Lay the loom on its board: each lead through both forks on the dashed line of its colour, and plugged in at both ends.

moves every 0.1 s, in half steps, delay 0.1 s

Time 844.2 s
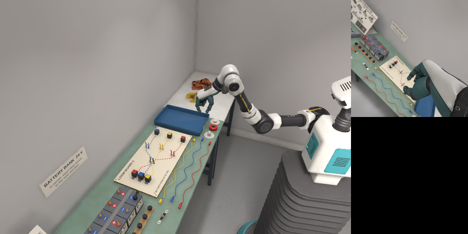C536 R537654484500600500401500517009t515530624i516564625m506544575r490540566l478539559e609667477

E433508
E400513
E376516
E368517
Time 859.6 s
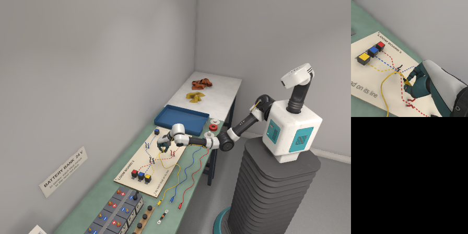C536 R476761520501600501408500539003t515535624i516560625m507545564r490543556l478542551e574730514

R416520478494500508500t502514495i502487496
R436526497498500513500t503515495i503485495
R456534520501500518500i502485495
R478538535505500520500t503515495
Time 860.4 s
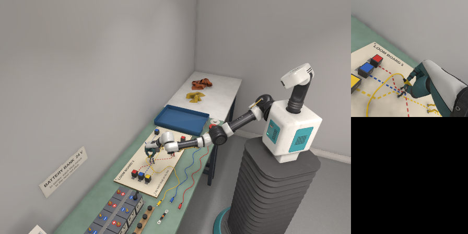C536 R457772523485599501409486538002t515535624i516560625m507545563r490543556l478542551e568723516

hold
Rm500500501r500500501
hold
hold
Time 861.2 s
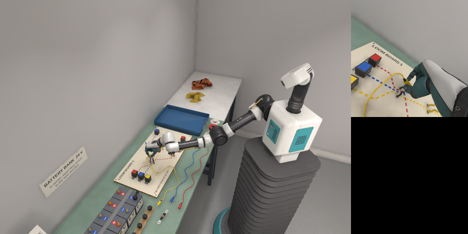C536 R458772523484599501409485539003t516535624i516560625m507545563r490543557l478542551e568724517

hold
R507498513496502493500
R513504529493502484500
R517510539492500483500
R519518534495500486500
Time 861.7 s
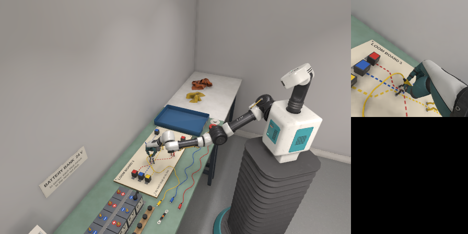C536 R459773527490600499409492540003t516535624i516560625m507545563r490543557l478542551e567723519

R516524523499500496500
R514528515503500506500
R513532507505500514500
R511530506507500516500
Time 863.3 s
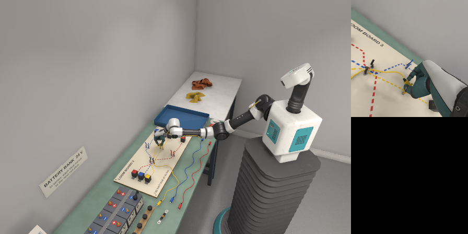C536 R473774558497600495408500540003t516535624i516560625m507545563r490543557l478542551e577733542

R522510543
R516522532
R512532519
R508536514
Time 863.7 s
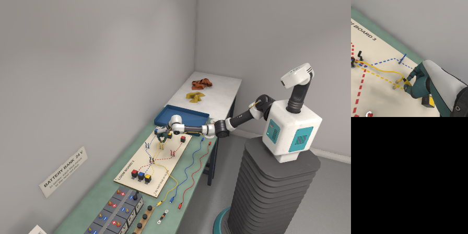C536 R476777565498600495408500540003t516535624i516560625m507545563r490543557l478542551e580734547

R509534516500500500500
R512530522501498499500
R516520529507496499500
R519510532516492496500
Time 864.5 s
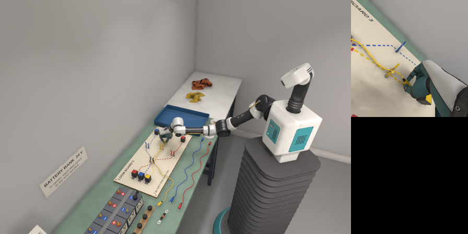C536 R481785576503599512405499530002t516535624i516560624m507545563r490543557l478542551e582735549

R515494524524484494500
R514494523514490498500
R509494516507496499500
hold
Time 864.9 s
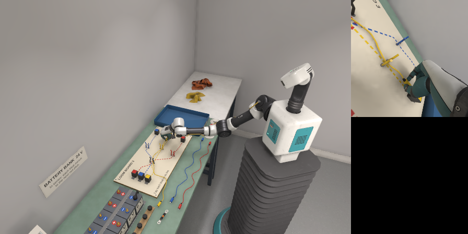C536 R483785581505596526402500521002t516536624i516560624m507545563r490543557l478542551e584736551

hold
hold
hold
hold
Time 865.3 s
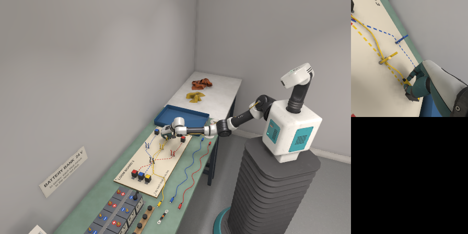C536 R483785581505596527402500521002t516536624i516560624m507545563r490543557l478542551e584736551

R503496500501502499500
R503496500503504500500
R503496497504506499500
R503496497504506499500
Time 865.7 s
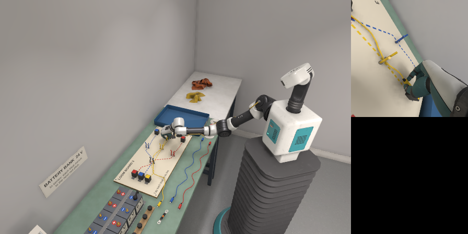C536 R483785581507596528403500524002t516536624i516560624m507545563r490543557l478542551e583736550

R503494497504506499500
R503496500506506497500
R503496497506506497500
R503496497506506497500
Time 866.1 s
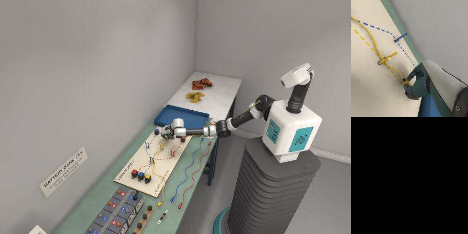C536 R484785582509595531404501527002t516536624i516560624m507545563r490543557l478542551e582736548

R503496497504506499500
R503496500504506499500
R503494500504504499500
R504494502
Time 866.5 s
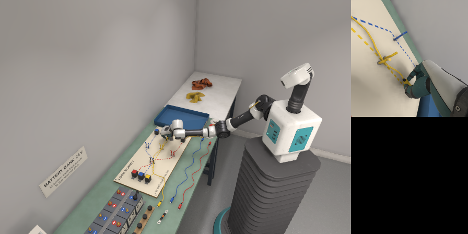C536 R484784582512594533405501531002t516536624i516560624m507545563r490543557l478542551e580735546

R506496503
R506496506
R504496504
R504496504
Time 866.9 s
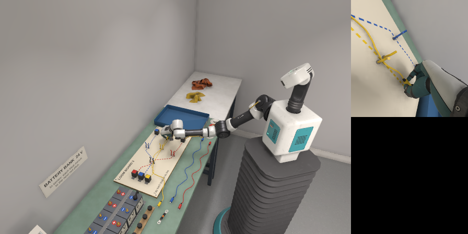C536 R484784583512593533405501531002t516536624i516560624m507545563r490543557l478542551e581735546

R506496503
R506496503
R504496504
R506496506t499506498i501494499
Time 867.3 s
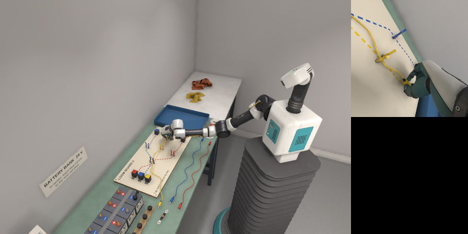C536 R484785583512593533405501531002t516536624i516560624m507545563r490543557l478542551e581735547

hold
R507496504501502501500t499508498i501492498
R506496506t499509497i501490497r500500499
R506496506500506500500t499511496i501489496m500500499
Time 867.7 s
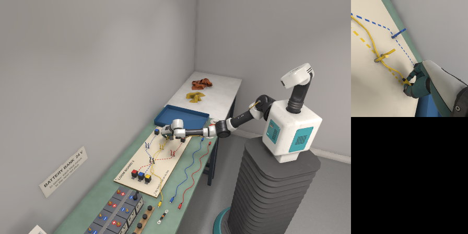C536 R485784584511594534405500531001t516536624i516560625m507545563r490543557l478542551e582736548

R504496507501512499500t500512496i502487496
R503496506501516499500t499513495i502486495
R506498506501502499500t499514495i502485495
R508498503500484500500
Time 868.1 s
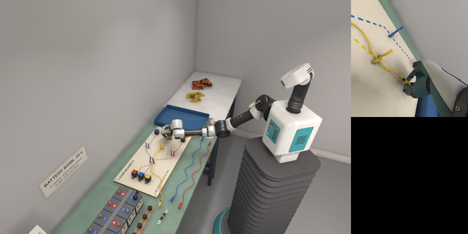C536 R484784584514593533407501537000t516537623i516559625m507545562r490543556l478542551e580734546

R511496503500474500500
R513496505500476500500
R508498506501494499500
R503498506501512499500
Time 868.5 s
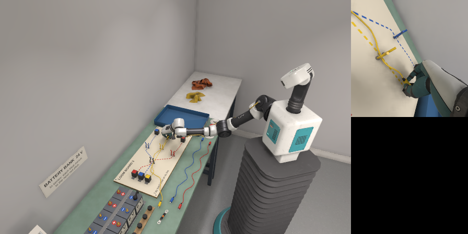C536 R485784584509594534403501524000t516537623i516559625m507545562r490543556l478542551e583736550

R501498504501516499500
hold
hold
hold
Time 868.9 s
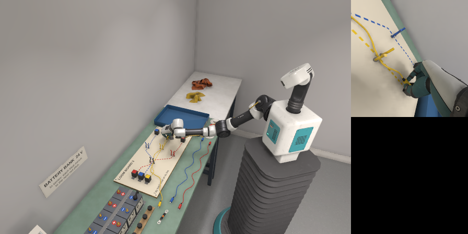C536 R485784585512594533405501531000t516537623i516559625m507545562r490543556l478542551e582735548

hold
Rt499507498i501492498
R504498502t500499500i500499500
R504498499t500498500i500502500
R502498496t500497500i500503500
R499500487
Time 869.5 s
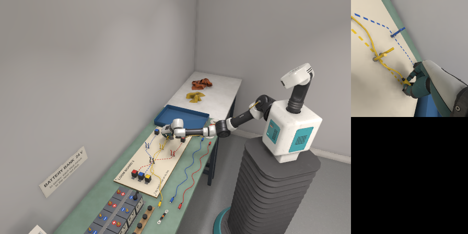C536 R485784585512593534405501531004t517535624i516561625m507545562r490543556l478542551e581735548

R493500479
R491500473t500498500m500500502r500499502l500499501
R491500476t499498500m500500503l500500502
R495500483t499498501m500499504r500497504l500499503
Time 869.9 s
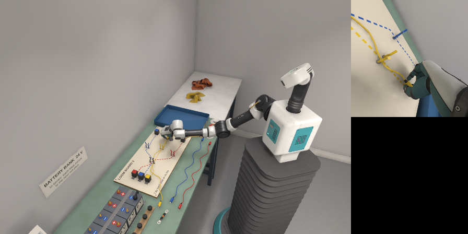C536 R483785581512593534405501531007t516532624i516563625m507545563r490542557l478541552e580735545

Rt499498501i500501500m500499507r500498506
Rr500500504l501498505
Rr500500504
Rm499500502l500500503
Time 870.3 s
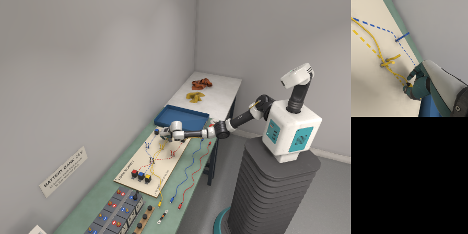C536 R483786580512593534405501531009t516530625i516564625m507543570r490541563l479540556e579734544

Rm499500502r500500502l500500502
Rm500500502r500500502
Rm500500502
Rm500500502
Rt500506500i500495500l500500501
R504496502
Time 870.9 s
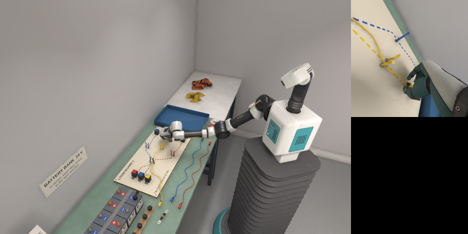C536 R483786580512593534405501531008t515531625i516563626m506543574r490540566l479539559e579734544

Rt499506500i500495500
Rt499505500i500495500
Rt500505500i501495500
Rt500500499i501494500
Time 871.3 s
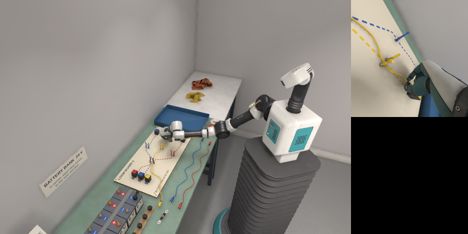C536 R483786580512593534405501531000t515537625i516558626m506543574r490540566l478539560e579735544

Rt500503499i501496499
R504492502t501512496i502489496m500500499r500500499l501500499
Rt501518495i502486494m500500497r500500497l501500497
R506492506
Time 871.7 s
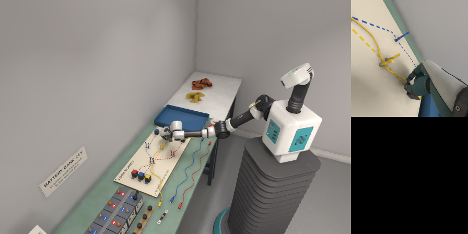C536 R483785580512593533405501531000t516538625i517555626m506543573r490540565l479539559e579735544

R507494507t501517494i502485494m500500497r500500497l501500497
R508496512t501519493i503482493m500500497r500500497l500500498
R510496513t501522491i504479491m500500497r500500497l500500498
R509498516t501524489i505477489m500500497r500500497l500500498
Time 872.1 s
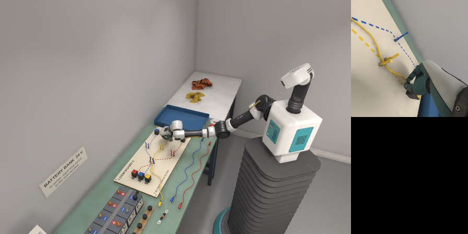C536 R483785581512594533405501531000t517539625i516556626m506544569r490540561l479540555e580735545

Rt501527488i505474488m500500497r500500497l500501498
R510498513t501529486i506472485m500500497l500501498
Ri506472486m500500497r500501498l500501498
Rm500500497l500501498
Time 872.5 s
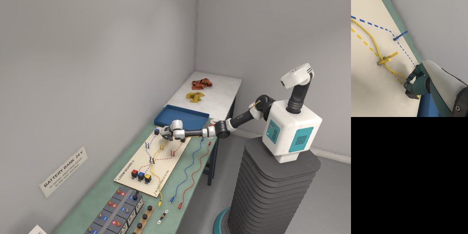C536 R483785582512594533405501531000t518540624i516555626m506544565r490541558l479541552e580735546

Rm500501498r500501498
hold
hold
R503496500m500501499r499502499
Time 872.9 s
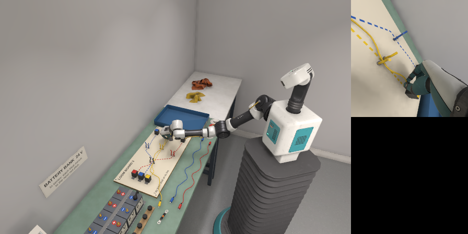C536 R483785582512594533405501531000t518540624i516555626m506545564r491541557l478541551e580735546

R500496494
R500496494
hold
R502496496t501525489i505475488
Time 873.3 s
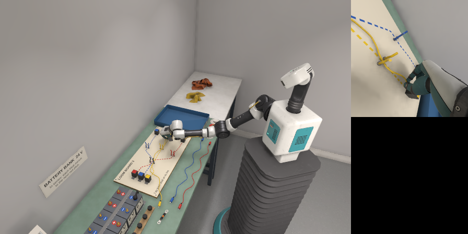C536 R483785582512593534405501531000t517540625i516555626m506546563r490543556l478541551e580735545

Rt500517493i503483493l500501499
Rt499514495i502486495
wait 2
R500496494
R499496493t501516494i503484494
Rt501519493i504482492
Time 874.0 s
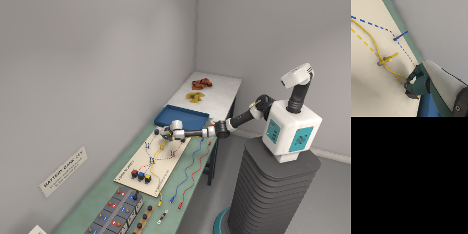C536 R483785581512593534405501531000t516539625i516556626m506546563r490543556l478542550e579734545

Rt501522491i504479490
Rt501524490i502476489
Rt501527488i501474487
Rt502529486i504472485
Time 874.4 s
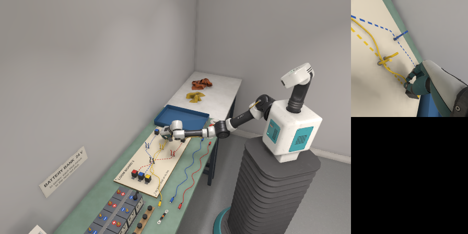C536 R483785581513593534405501531000t516540625i517555626m506546563r490543556l478542550e579734545

Rt502527487i504473486m500499500l501499501
Rt502515493i503485493m500498503r500498502l501498503
Rt500498498i500501498m500497506r500498507l501498506
Rt499490500i498509500m500499510
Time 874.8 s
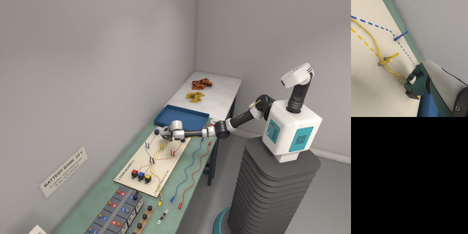C536 R483785581513593534405501531000t516539624i517556625m506543566r490541559l479540554e579734545

Rt499489500i498509500r500499504l500499503
Ri499509501r500500502l500500502
Rt500497500i499503500m500500502r500500502
Rm500500501r500500502l500500502
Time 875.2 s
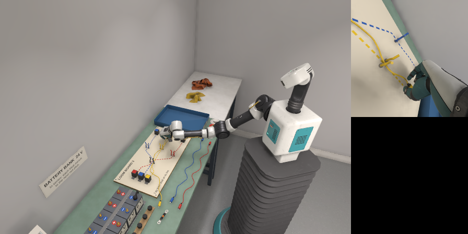C536 R482785580512593534405501531011t515528624i515566625m506543574r490541563l478540557e579734544

Rt500501501i500499500r500500502
Ri500499500r500500502
R504488499t500501500l501500501
R503468497
